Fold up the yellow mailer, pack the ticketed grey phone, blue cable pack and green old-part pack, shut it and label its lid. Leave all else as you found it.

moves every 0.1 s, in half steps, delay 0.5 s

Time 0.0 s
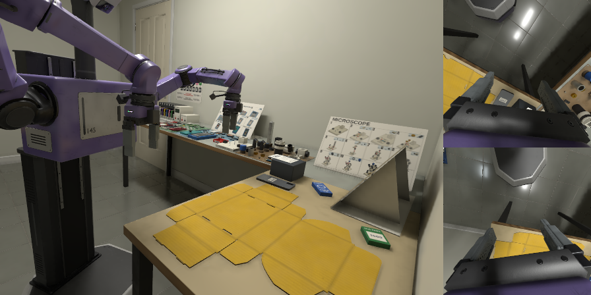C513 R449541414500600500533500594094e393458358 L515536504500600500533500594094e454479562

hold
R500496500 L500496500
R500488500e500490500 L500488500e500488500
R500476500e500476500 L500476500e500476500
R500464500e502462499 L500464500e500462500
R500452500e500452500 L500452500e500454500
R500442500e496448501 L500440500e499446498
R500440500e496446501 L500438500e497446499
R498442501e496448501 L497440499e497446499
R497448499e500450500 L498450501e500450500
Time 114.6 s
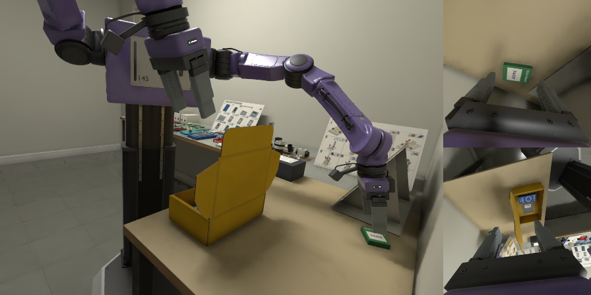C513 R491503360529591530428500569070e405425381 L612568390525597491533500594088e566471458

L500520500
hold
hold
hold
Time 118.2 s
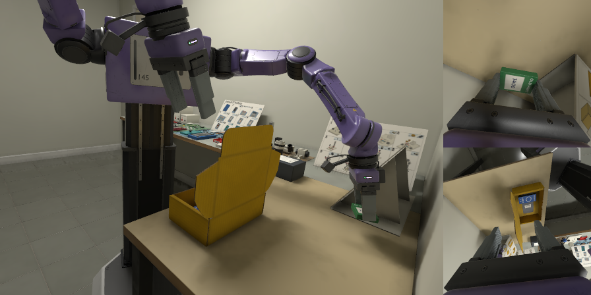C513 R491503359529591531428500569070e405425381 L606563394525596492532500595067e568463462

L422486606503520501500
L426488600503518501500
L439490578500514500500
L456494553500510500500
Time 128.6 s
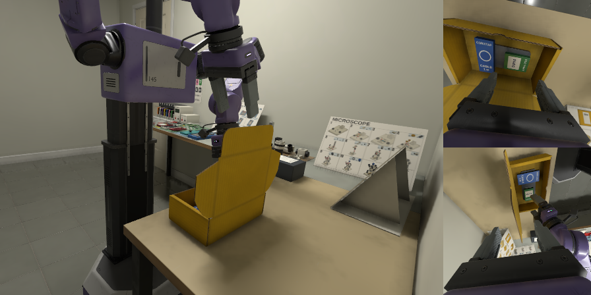C513 R512503377529591531427500568070e422424386 L516555410519597482568500573082e526456487

R522560524 L511492536490472536500
R517548517500500500460 L509492535490470538500
R508526510499500498460 L509492535490470538500
R503512503499500498460 L509492535490472538500e545518575
R499502503500500500466 L509492535489472538500e543526576
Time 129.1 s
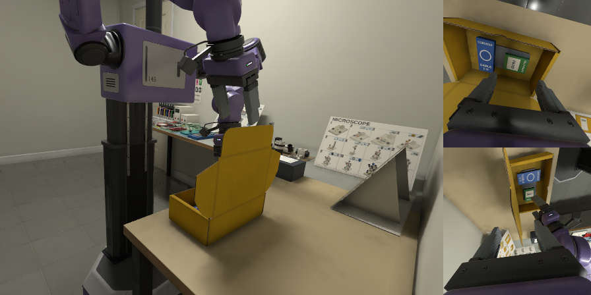C513 R514508379529591531427500568070e425426386 L516555411513597481564506577082e529455490

L509490537489472538500e539530577
L511490534490470538500e534528579
L512490534490470538500
L512488532490472538500
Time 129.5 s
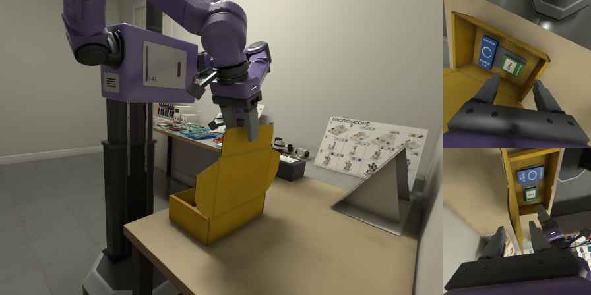C513 R517517382528591531427500568034e429430386 L518553418496597476547523585070e537456500

L514488531490472536500
L514488527490472536500
L518488525490470538500
L518488521489470538500
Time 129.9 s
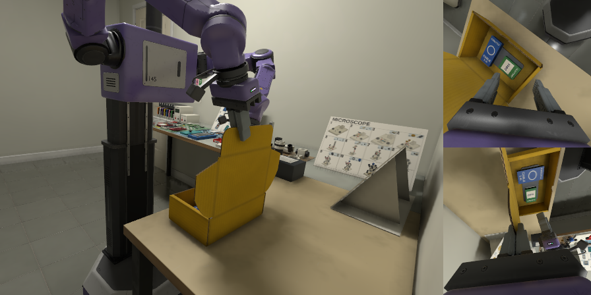C513 R517517383529591531427500568006e429430386 L520552424479592468524537590070e544460514

L522486520489470538500
L523486517489472538500
L526486514490472538500
L528486511490472538500
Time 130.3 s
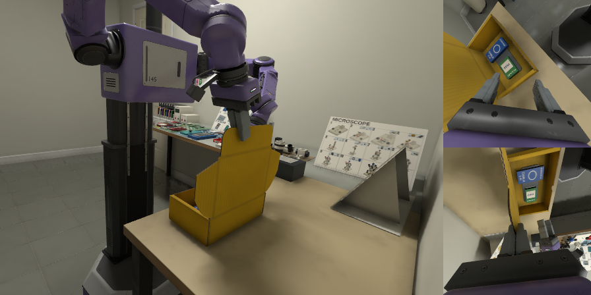C513 R517517383529591531427500568006e429430386 L522550429467584457500545589070e547465527

L529486509490470536500
L531486508488470536500
L532484505488470536500e489542538
L535484502489472538500e487540535
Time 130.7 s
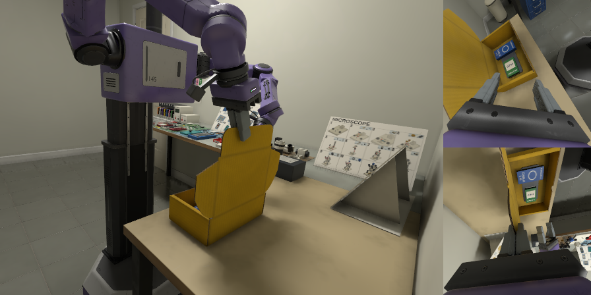C513 R517517383529591531427500568006e429430386 L526547432457572445473548584070e548472539

L536484499489472538500e486540531
L538484499489470538500
L537484501489470538500
L539484501490470536500
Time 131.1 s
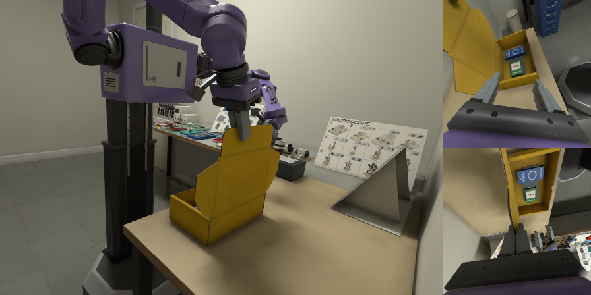C513 R517517383529591531427500568006e429430386 L531545434454558433449544574070e546478547

L540484500490470536500
L543484495490470536500
L549484488489470538500
L560484478488472536500
